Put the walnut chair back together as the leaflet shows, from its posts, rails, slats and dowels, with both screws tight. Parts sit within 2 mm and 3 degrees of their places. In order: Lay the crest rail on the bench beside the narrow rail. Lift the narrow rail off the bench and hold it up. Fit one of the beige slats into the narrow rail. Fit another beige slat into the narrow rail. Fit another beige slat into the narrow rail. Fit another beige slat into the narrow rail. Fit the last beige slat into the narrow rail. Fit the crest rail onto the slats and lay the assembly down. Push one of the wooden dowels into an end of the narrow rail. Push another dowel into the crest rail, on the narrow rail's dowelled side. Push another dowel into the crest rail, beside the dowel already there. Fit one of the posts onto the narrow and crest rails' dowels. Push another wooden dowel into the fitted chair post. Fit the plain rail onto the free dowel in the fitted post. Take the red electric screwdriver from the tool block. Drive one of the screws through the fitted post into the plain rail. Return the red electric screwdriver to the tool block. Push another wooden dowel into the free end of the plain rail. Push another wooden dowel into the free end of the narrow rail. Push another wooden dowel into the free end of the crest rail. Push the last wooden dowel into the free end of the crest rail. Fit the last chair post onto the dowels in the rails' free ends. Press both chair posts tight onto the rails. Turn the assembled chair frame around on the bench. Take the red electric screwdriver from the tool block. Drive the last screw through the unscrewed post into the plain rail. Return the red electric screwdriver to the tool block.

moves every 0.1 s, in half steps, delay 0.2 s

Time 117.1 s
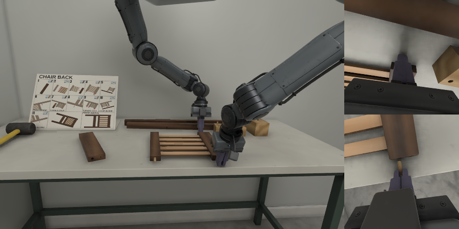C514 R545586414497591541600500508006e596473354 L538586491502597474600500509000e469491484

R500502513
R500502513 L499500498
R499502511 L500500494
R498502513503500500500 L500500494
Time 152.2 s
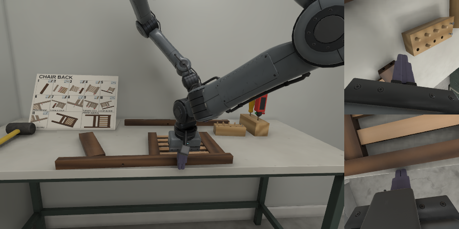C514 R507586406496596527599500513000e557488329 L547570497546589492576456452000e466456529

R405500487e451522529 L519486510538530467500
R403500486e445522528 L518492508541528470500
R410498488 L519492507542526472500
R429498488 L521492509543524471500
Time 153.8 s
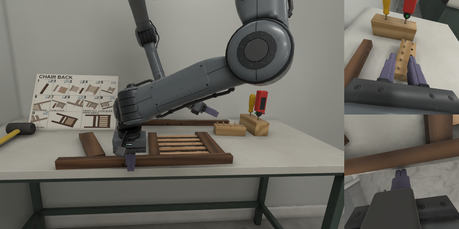C514 R469586400496596527599500513000e536496339 L559563502591541508510499400028e466470519

L510536499
L513526502
L514516501
L511508501
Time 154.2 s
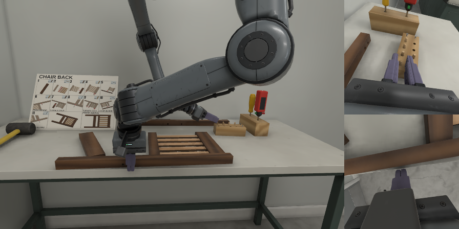C514 R469586400496596527599500513000e536496339 L560571502591540508509499400018e468475513

hold
hold
L498500501500500500482
hold
hold
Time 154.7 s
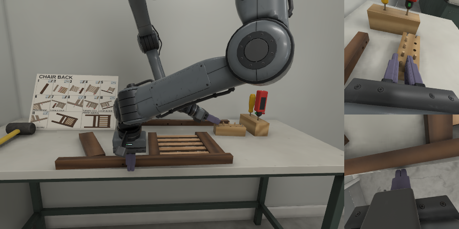C514 R469586400496596527599500513000e536496339 L562573502591541508509499400018e470477511

hold
hold
hold
hold
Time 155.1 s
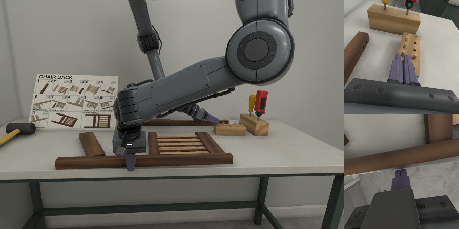C514 R469586400496596527599500513000e536496339 L562573502591541508509499400006e470477511

hold
L500474500
L496450498498500501500
L481446487492494507500
L460456469483486514500e471458543
L437480448474476519500e465472530
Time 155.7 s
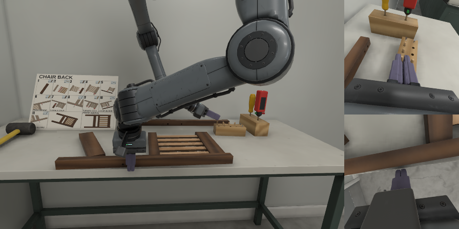C514 R469586400496596527599500513000e536496339 L561566502590542509510498401006e468473515

L422504437468470525500e461490513
L414514431465468527500e459500504
L414514431464468528500e462500501
L413514430464470528500e465502499
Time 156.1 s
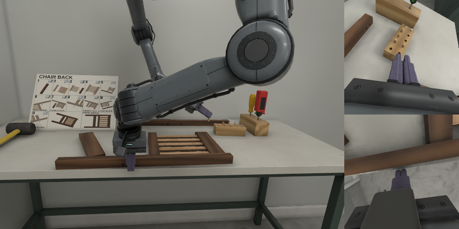C514 R469586400496596527599500513000e536497339 L546563490580558515531481407006e461467522

L415514428465470527500e466504495
L415514428465468527500e467506492
L413514427464468528500e467504492
L412512428464468528500e465504493
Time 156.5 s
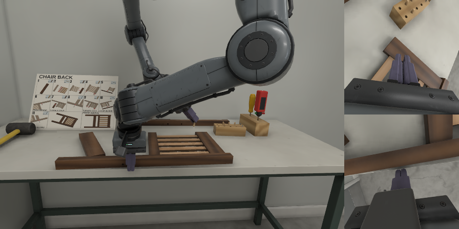C514 R469586400496596527599500513000e536496339 L527566475562577513557468424006e452468522

L412512428467470529500
L414510424467470529500
L414510424464468528500
L414510424464468528500
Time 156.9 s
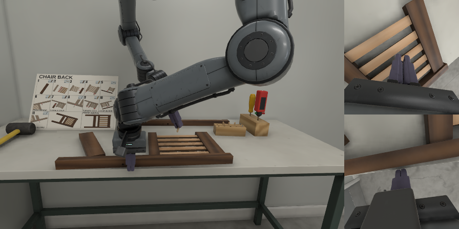C514 R469586400496596527599500513000e536496339 L508568459541591503580466450006e445469520

L412510425464470528500
L414508424464470528500e473504487
L414506424464468528500e478504487
L418506423465468527500
